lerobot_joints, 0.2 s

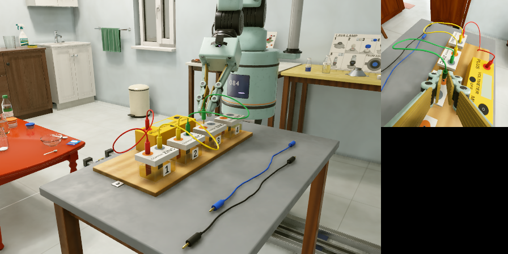R joints -18 45 132 4 -42 0, 791 238 132, 69 18 -70, 25 -97 0, 12. Torso joints 160. Camera 1572 746 388, -77 -55 -32, -59 81 0
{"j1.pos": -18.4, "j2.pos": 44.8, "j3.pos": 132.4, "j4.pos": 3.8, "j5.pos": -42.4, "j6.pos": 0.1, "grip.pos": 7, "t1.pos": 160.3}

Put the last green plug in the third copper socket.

{"j1.pos": -18.5, "j2.pos": 44.8, "j3.pos": 132.1, "j4.pos": 4.0, "j5.pos": -41.6, "j6.pos": -0.2, "grip.pos": 0, "t1.pos": 160.3}
